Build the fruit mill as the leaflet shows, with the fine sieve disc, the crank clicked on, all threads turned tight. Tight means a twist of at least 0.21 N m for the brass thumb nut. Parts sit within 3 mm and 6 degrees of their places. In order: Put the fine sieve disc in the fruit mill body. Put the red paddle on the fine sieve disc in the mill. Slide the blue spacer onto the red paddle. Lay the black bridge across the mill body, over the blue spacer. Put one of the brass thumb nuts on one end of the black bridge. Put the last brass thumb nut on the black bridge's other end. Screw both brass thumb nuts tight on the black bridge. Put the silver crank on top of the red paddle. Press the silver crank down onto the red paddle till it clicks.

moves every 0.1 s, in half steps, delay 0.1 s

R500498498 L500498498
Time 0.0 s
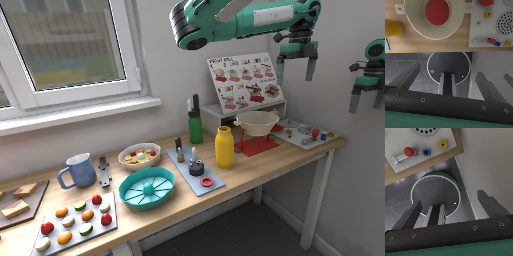C523 R664568423500600500597500524110e699544342 L589535417500600499597500524110e502485387

B500504500
B500514501
B501528503
B501542504
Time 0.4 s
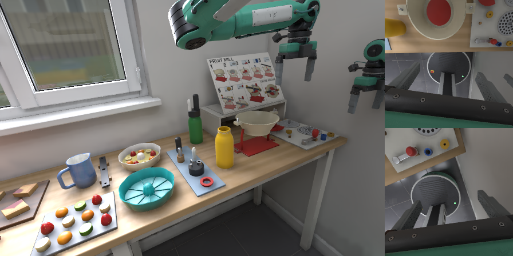C523 R660569422500600500597500524110e693544341 L585535416499600499597501524110e496485385

B501552505
B501560505
B502562506
B502562506
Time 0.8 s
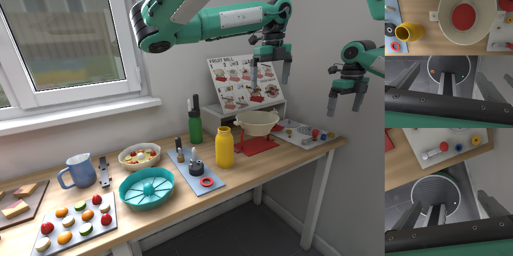C523 R633568416500600500597500526110e669544337 L558535409500600499597500526110e472485378

B501557505
B501550504
B501540504
B501528503
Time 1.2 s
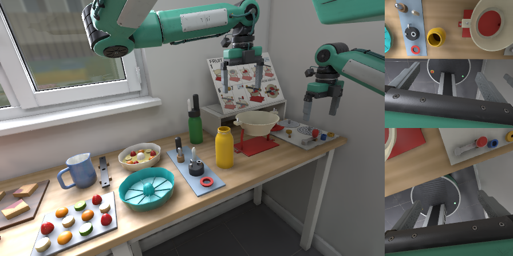C523 R609568411501600500596499527110e648544332 L534535403501600499596500527110e450485371

B500513501
hold
L510498500
hold
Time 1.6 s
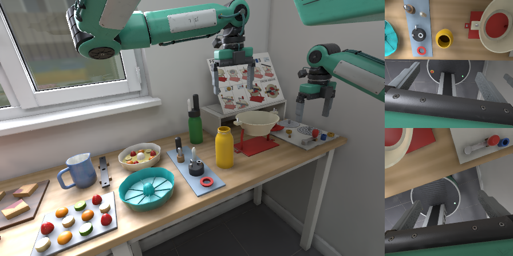C523 R608568411500600500596500527110e645544332 L534535403500600499596500527110e447485370

hold
hold
hold
hold
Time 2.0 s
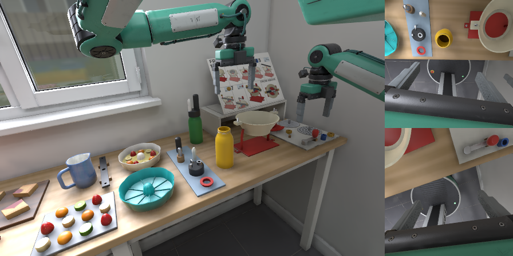C523 R607568411500600500596500527110e645544332 L533535403500600499596500527110e447485370

R504500499
hold
hold
R503502513500502500460 L484504499500500502460
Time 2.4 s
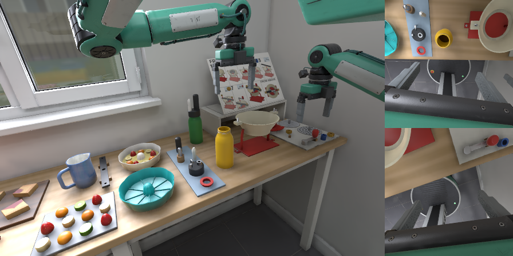C523 R608568411500600500596500527110e645544332 L533535403500600499596500527110e447485370

R509508533500504500460 L463514502500498502460
R518516559500508500460 L435526507499496504460
R523524583500510500460 L412534508499496506462
R526526598502512500474 L398540509496496507500
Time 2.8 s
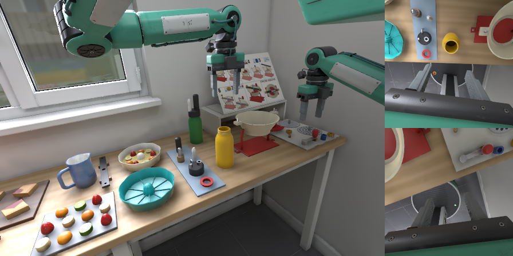C523 R612573425500600499598500521034e644545341 L518541405497600498595504530046e440483362

R530526600502512500500 L394542510497496505500
R531528603500514500500 L392542510498496508500
R530528600500514500500 L396540509498496508500
R529528602502512500500 L396540511498494508500
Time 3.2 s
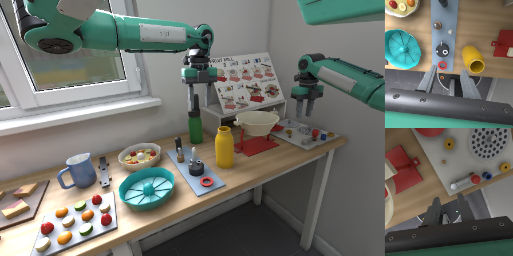C523 R618579447500600499599500512034e642544358 L495551407492600496594509533046e431480351

R531528603502512500500 L394540510498494508500
R532528601502512500500 L396540511498496508500
R531528603502514500500 L394542510498496508500
R530528600502514500500 L396540509496496507500
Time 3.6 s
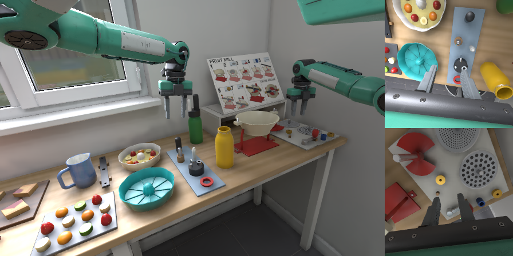C523 R623585466500600499600500504034e641540376 L475559410488599494593514535046e427478342

R530526600502512498500 L396540509496494507500
R530526598502512498500 L396540511498494508500
R528524592502512500500 L396540511498496508500
R522518570502510500500 L396538511499496506500
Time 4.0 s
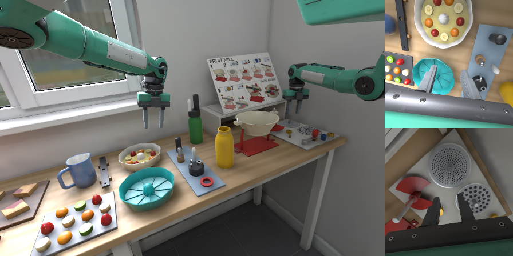C523 R629591487500600500600500494034e639531395 L452568412483598491590519538046e425478339

R515512544 L396540511499496506500
R508504518 L396540509498496508500
L394540508498494508500
R500498498 L396538509498494508500
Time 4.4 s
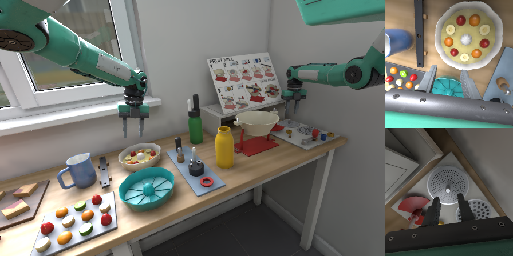C523 R631593493500600500600500492034e639526401 L429577414479597488588524541046e426480339

L397538511498496508500
R500500498500502500500 L399540511498496508500
L404538510498496508500
L427528509501496506500
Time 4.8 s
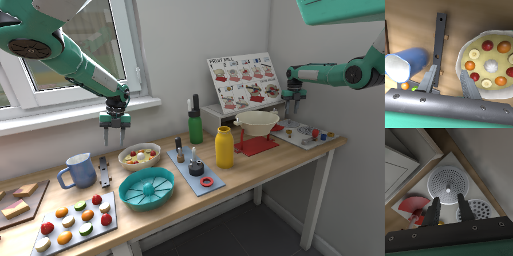C523 R631593493500600500600500491034e639527401 L407586417475596486585529543046e430484345

R502498498 L454516505501498504500
L482506500
hold
hold
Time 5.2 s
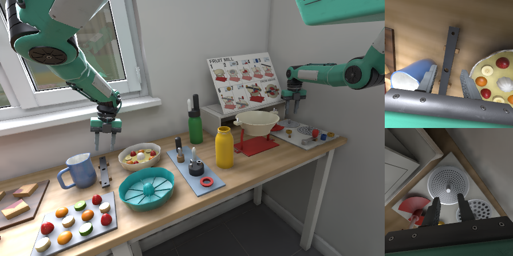C523 R631593493500600500600500491034e639527401 L401588417473595486584530544046e432486347

hold
L502496500
hold
hold
R503496497
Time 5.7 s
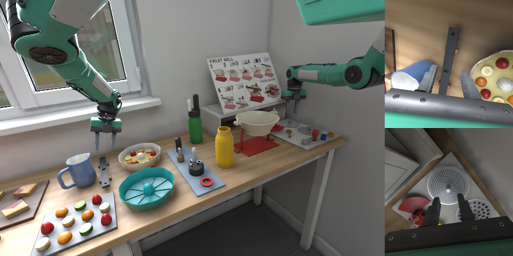C523 R631593493500600500600500491034e639526401 L401588418473595486584531544046e432486348

hold
hold
hold
R502514502
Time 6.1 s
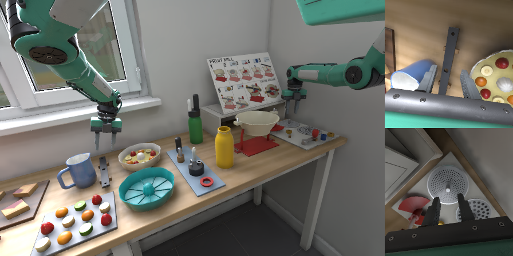C523 R631592493500600500600500491034e639527401 L401588418473595486584530544046e432486348

R501530504
R499548504500498500500
R500560502
R500554498
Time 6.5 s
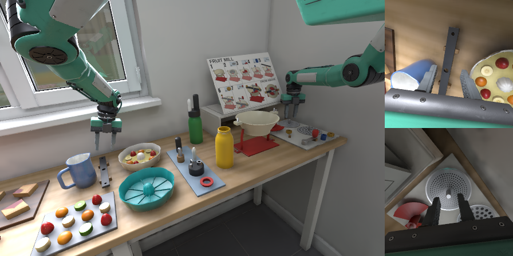C523 R631602494500600500600500492034e637524404 L401588418473595486584531544046e432486348

R502536498
R502516498
hold
hold
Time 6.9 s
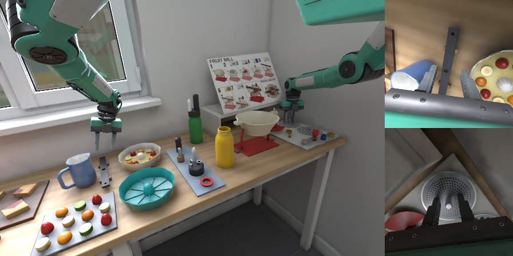C523 R631607494500600500600500492034e637523406 L401588418473595486584530544046e432486348

R501498496500500500466
hold
hold
hold
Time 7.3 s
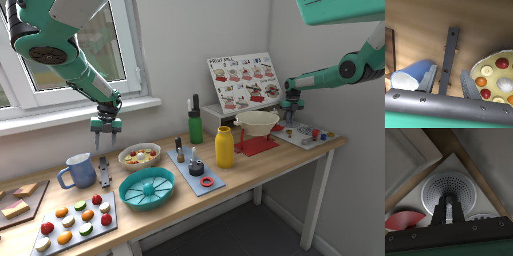C523 R631607494500600500600500492011e637523406 L401588418473595486584530544046e432486348

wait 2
R502482498
R501462496
R495434485
R488414471
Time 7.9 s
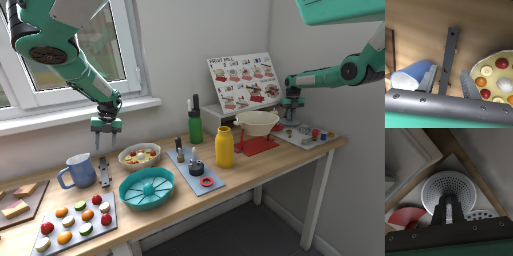C523 R630600493500600500600500492011e638526402 L401588418473595486584531544046e432486348

R479402457
R474402449
R475406446
R473406445 L502498498
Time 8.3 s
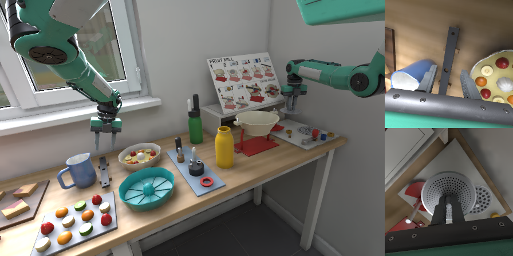C523 R625580484500600501600500492011e638533391 L401588418473595486584530544046e432486348

R465412445
R455418443
R439432442
R422448443
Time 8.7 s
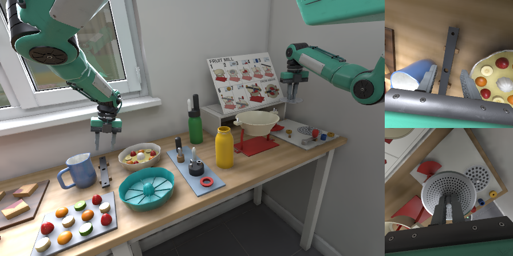C523 R613562471500600501600500492011e634536385 L401588418473595486584530544046e432486348

R412470444
R405484447
R402496451
R403502449
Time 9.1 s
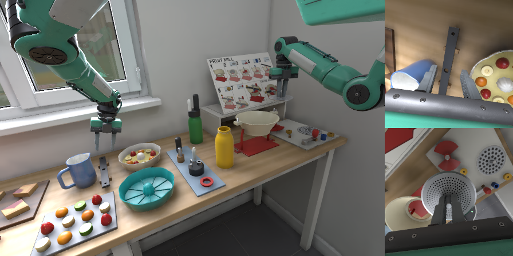C523 R595559462500600500600500492011e623538379 L401588418473595486584530544046e432486348

R405510445
R408514442
R414518441
R422520443e470502467
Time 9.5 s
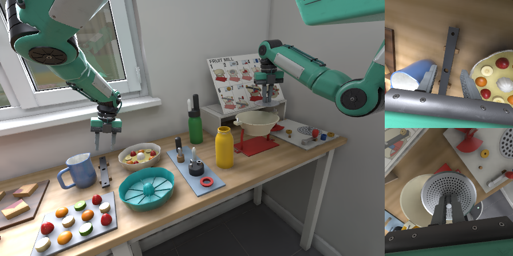C523 R573563448500600500600500492011e613539370 L401588418473595486584530544046e432486348

R444516455e493504484
R466512468e500502492
R485506485e498500498
hold
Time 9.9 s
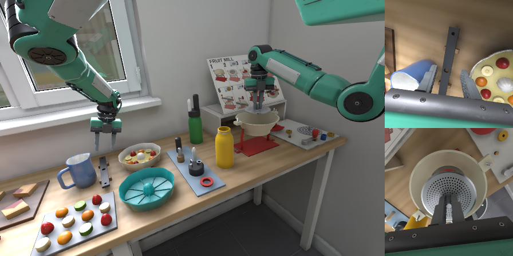C523 R566565443500600500600500492011e612539367 L401588418473595486584531544046e432486348

hold
hold
R504510499
R504524499
R504548499
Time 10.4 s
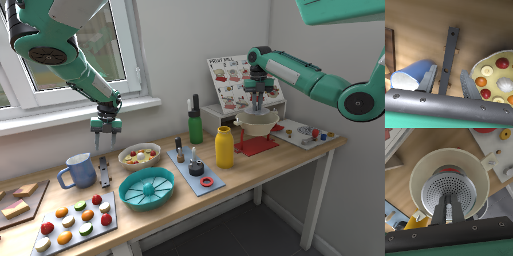C523 R566568443500600500600500492011e612540366 L401588418473595486584530544046e432486348

R504568499
R506572499
R504564499
R502546498
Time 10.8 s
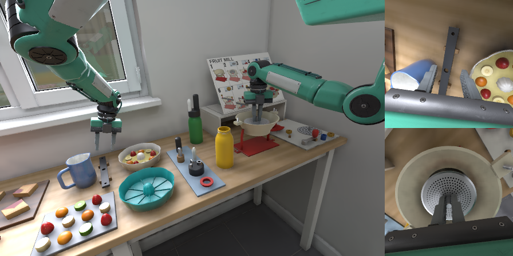C523 R567582443500600500600500492011e614541364 L401588418473595486584530544046e432486348

R502530498
R502518500
R502514498
R502508498
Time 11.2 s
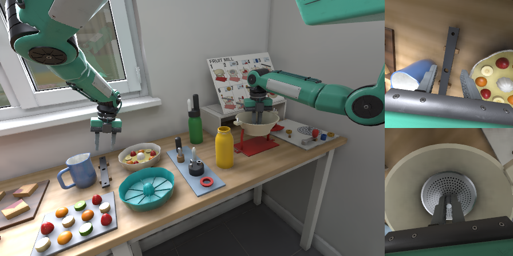C523 R567588443500600500600500492011e614541363 L401588418473595486584530544046e432486348

hold
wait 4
R502498498500500500523
hold
hold
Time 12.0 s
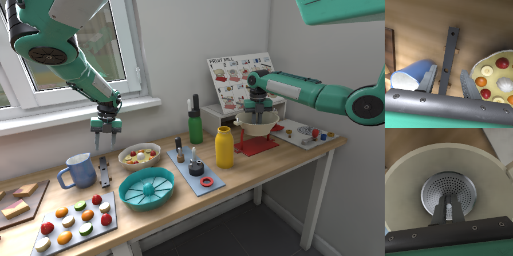C523 R567588443500600500600500492026e615541363 L401588418473595486584530544046e432486348

hold
R502496498
R502484498
R504464501
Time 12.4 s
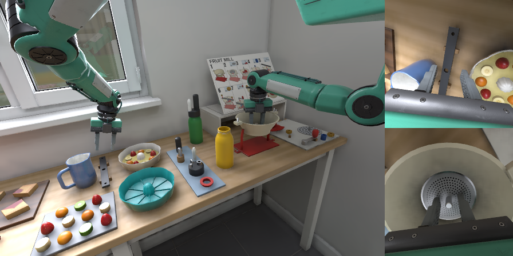C523 R567587443500600500600500492034e614541363 L401588418473595486584530544046e432486348

R512438509502498500500
R524418521500494500500
R540414535500490500500
R549416547500488500500
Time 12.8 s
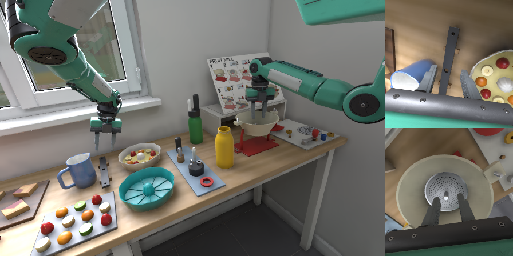C523 R571572447500600500600500496034e616540369 L401588417473595486584530544046e432486348

R560430556500488500500
R566444565500488500500
R573470571500488500500
R578492576500488500500
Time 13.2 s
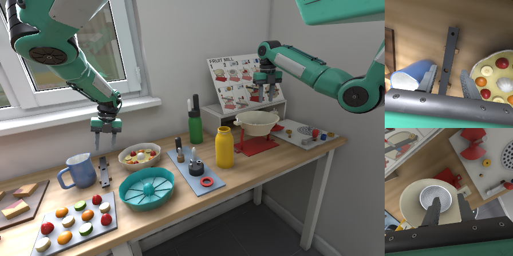C523 R584560461500600501600500505034e622536382 L401588418473595486584530544046e432486348

R574518573500488500500
R571536568500488500500
R565554561500488500500
R554560552500490500500
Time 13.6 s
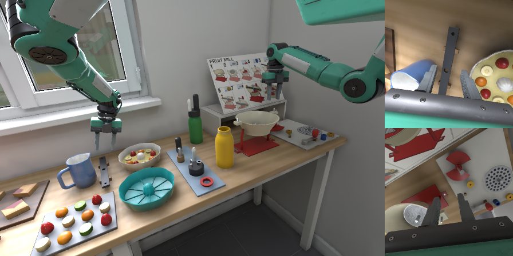C523 R600569477500600500599500515034e631533391 L401588418473595486584531544046e432486348

R539552537500492500500
R526534522502494500500
R512516509
hold
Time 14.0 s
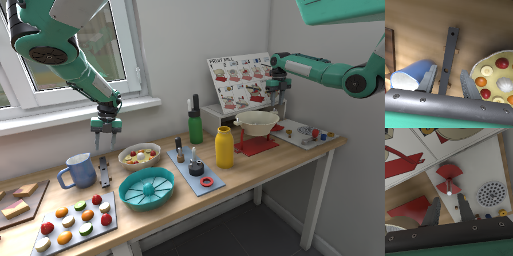C523 R605576482500600500598500519034e634531394 L401588418473595486584530544046e432486348

hold
hold
R500512498
R500526498
R500548498
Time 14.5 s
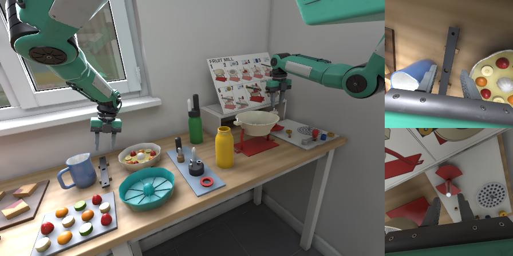C523 R605578482500600500598500518034e634531394 L401588418473595486584530544046e432486348

R502568500
R502574500
R500566498
R500548498
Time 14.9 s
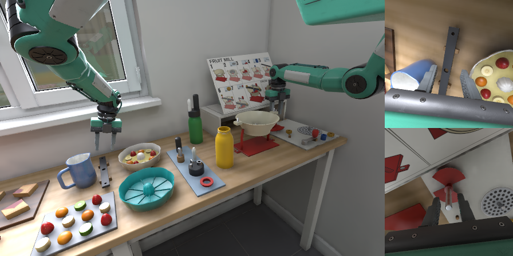C523 R604592482500600500598500518034e632531393 L401588418473595486584530544046e432486348

R502530498
R502512498
hold
hold
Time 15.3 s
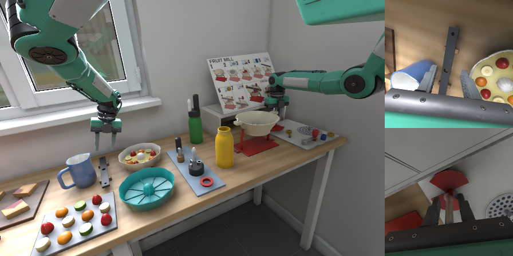C523 R604597482500600500598500518034e632531393 L401588418473595486584530544046e432486348

R502498498500502500466
hold
hold
hold
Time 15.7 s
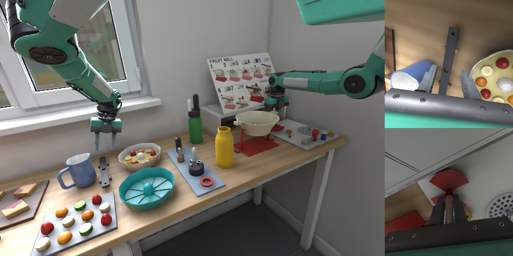C523 R604597482500600500598500518011e632531393 L401588418473595486584530544046e432486348

hold
hold
R502486498
R502470498
R502456498
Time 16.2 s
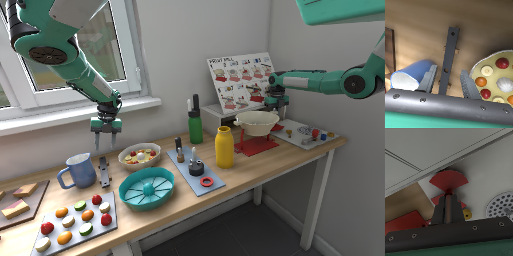C523 R604595482500600500598500518011e632532393 L401588418473595486584530544046e432486348

R505444495
R509424486
R514410474
R517402467
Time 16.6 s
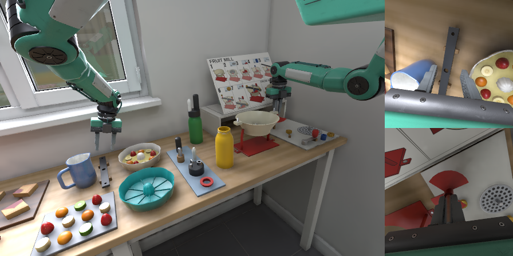C523 R606580479500600500598500518011e635533391 L401588418473595486584530544046e432486348

R518400463
R517400461
R510404455
R493412445500500500500e551492509
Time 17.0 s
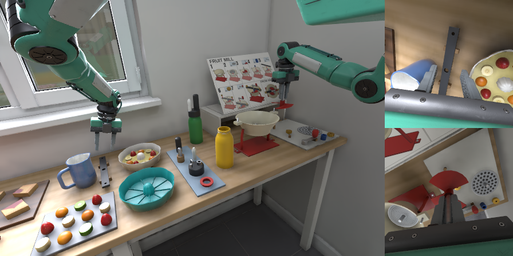C523 R608559471500600501598500518011e638534388 L401588418473595486584530544046e432486348

R473428433e612472532
R457456421498498500500e608466533
R444480417e561476521
R429494420e516490510
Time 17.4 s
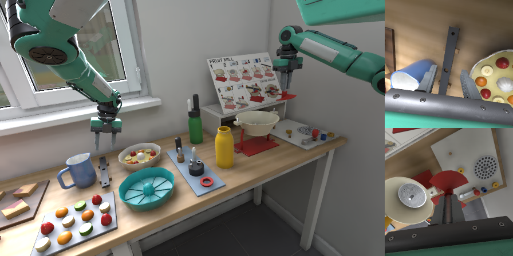C523 R599549457501600501598499518011e656530392 L401588418473595486584531544046e432486348

R422502424e494496507
R415512437e484492519
R410522452e482482535
R412534473e477472548
